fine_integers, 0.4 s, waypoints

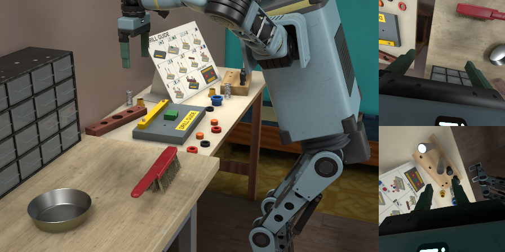R 348 -573 267, 1 1 -100, -97 26 -1, 42. L 408 438 404, 0 0 -100, 0 100 0, 110. Base. Camera -208 1657 786, 32 -86 -40, -94 -35 0
34782,-57261,26734,-19038,24795,-28,4175,40810,43777,40435,33,-31416,27,11000,0,0,0

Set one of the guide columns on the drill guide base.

33985,-59324,27134,-18887,24930,-31,4175,40831,43781,40426,21,-31420,-5,11000,2,14,0
